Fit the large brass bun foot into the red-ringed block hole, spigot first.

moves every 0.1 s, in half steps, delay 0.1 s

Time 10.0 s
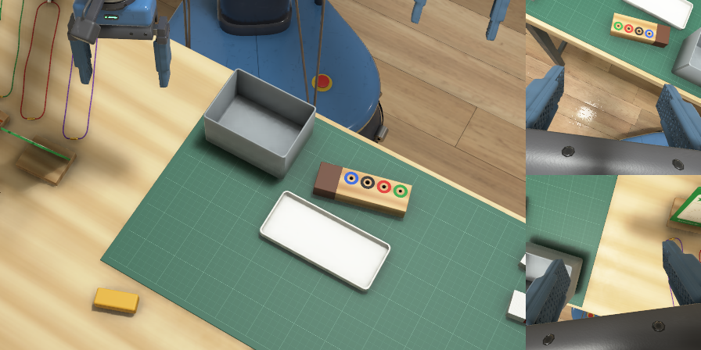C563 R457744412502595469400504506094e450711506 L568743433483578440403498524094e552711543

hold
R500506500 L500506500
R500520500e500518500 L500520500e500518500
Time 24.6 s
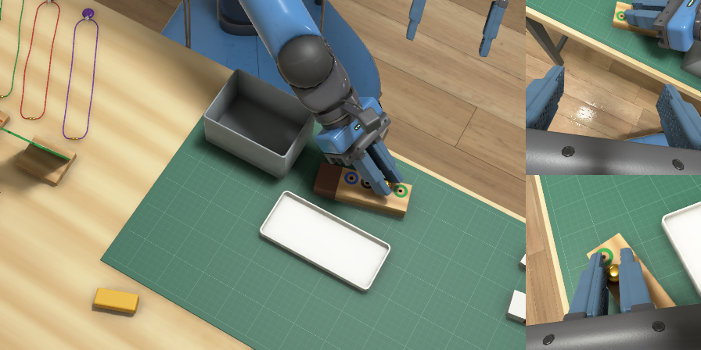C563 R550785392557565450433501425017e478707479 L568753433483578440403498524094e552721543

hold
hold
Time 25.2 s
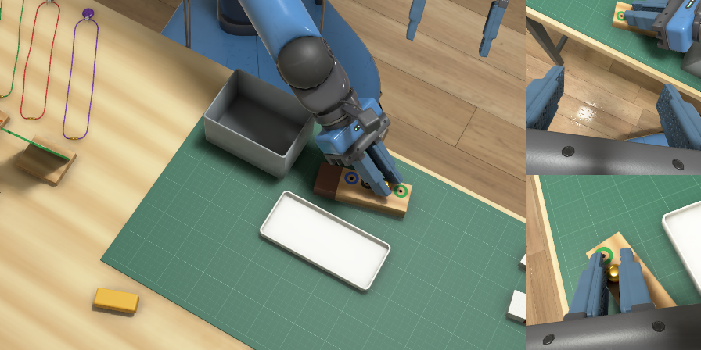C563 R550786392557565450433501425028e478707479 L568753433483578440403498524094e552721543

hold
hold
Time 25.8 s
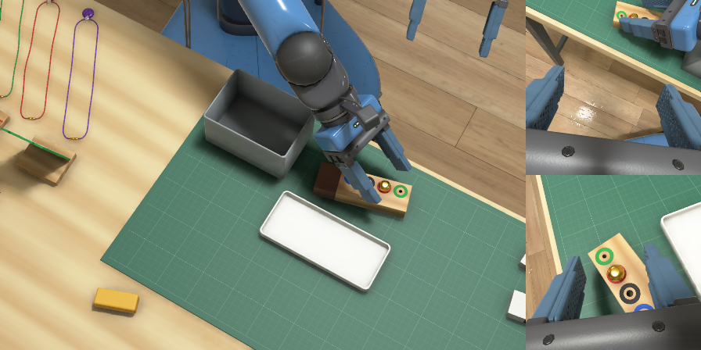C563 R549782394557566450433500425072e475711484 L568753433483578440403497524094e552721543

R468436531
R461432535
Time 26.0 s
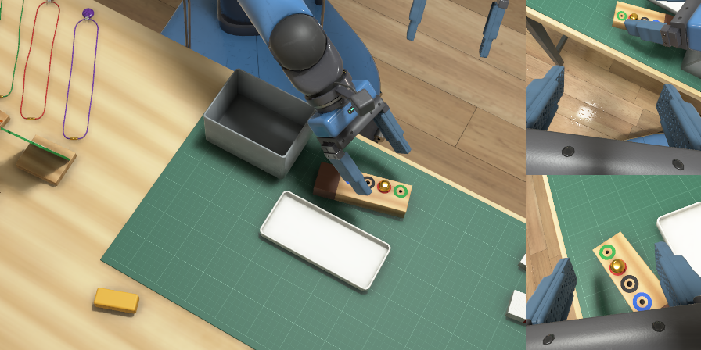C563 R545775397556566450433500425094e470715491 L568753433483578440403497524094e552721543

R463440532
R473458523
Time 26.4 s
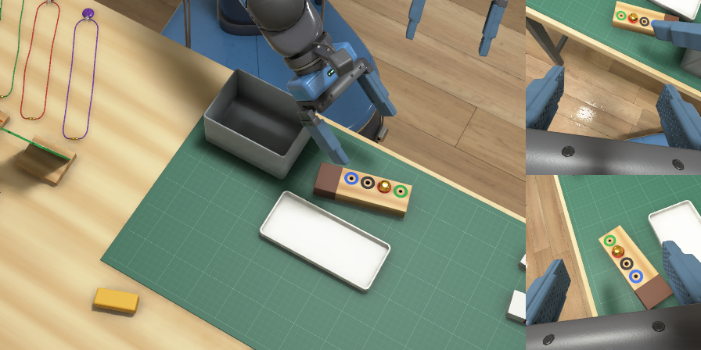C563 R539765402557565450433500426094e463719499 L568753433483578440403498524094e552721543

hold
hold
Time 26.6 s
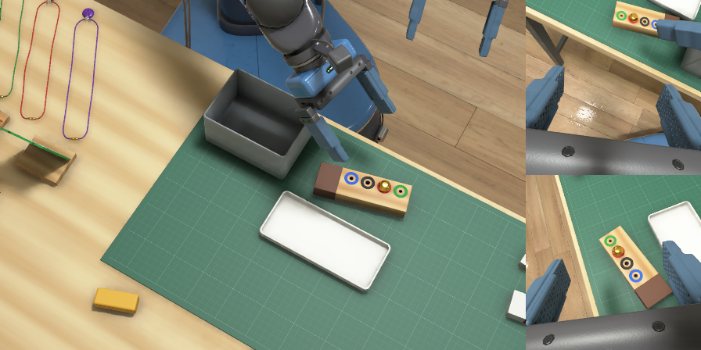C563 R539765402557566450433500425094e463719499 L568753433483578440403498524094e552721543

hold
hold
hold
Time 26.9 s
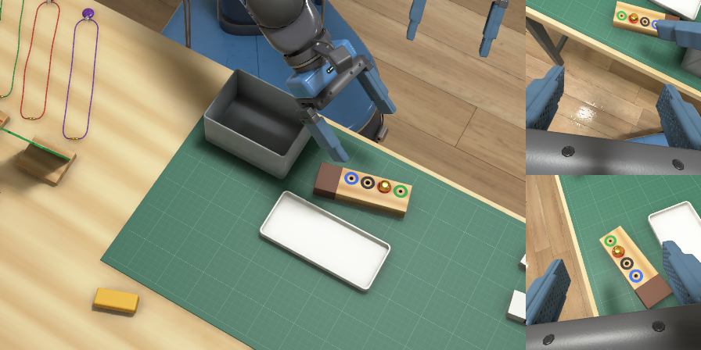C563 R539765402557565450433500425094e463719499 L568753433483578440403498524094e552721543

hold
hold
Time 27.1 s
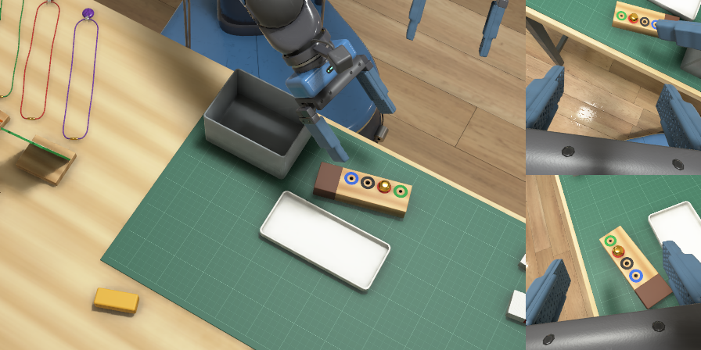C563 R539765402557565450433500425094e463719499 L568753433483578440403498524094e552721543

hold
hold
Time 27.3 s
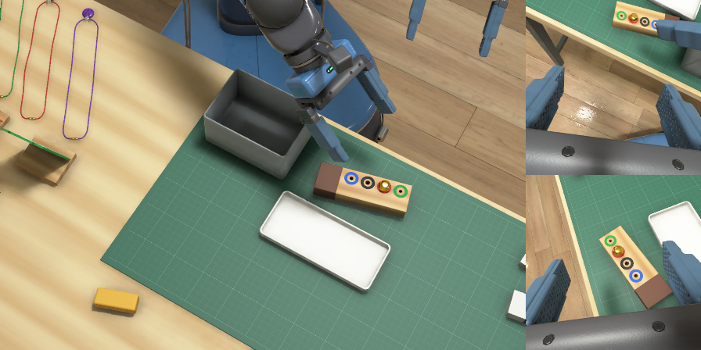C563 R539765402557565450433500425094e463719499 L568753433483578440403498524094e552721543

hold
hold
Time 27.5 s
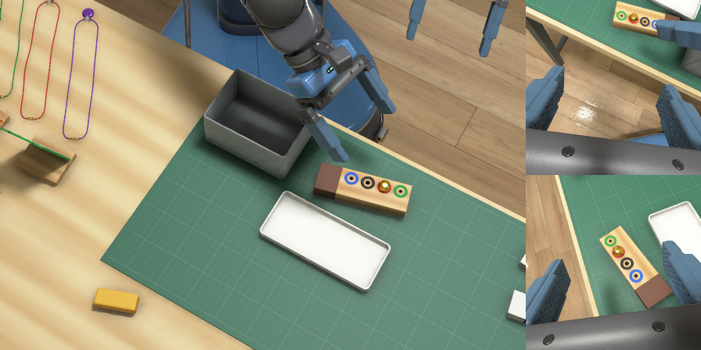C563 R539765402557565450433500425094e463719499 L568753433483578440403498524094e552721543

hold
hold
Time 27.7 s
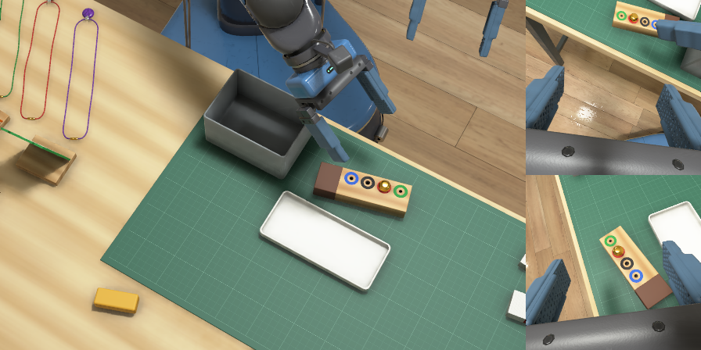C563 R539765402557565450433500425094e463719499 L568753433483578440403498524094e552721543

done
